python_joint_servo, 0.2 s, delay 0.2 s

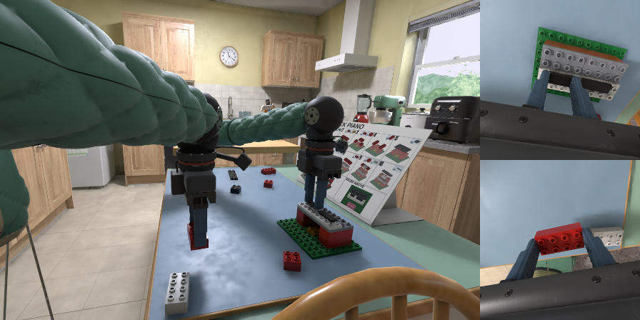R joints 101 28 -99 115 -83 82 61, 640 34 81, 0 0 -100, 42 -91 0, 63. L joints 81 38 -71 87 81 -102 73, 885 210 86, 0 0 -100, 43 -90 0, 31. Torso joints 512. Camera 761 -354 309, -11 97 -22, 99 12 3
right.servo_j([1.771, 0.480, -1.724, 2.006, -1.444, 1.439, 1.068])
right.gripper.move(0.063)
left.servo_j([1.410, 0.655, -1.245, 1.522, 1.417, -1.783, 1.268])
left.gripper.move(0.031)
torso.move(0.512)

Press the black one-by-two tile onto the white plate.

right.gripper.move(0.053)
left.servo_j([1.408, 0.653, -1.247, 1.524, 1.413, -1.782, 1.267])
left.gripper.move(0.001)
